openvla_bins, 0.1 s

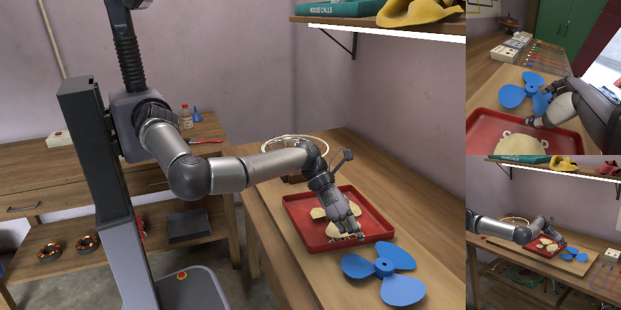R 284 167 712, 60 73 31, -9 45 -89, 35, tips 12 6 105, 13 72 105, 5 36 62, -8 34 55. Camera 588, -9 -89 -44

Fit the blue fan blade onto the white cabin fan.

130 133 120 129 133 128 112 128 128 128 128 128 128 128 128 128 128 128 128
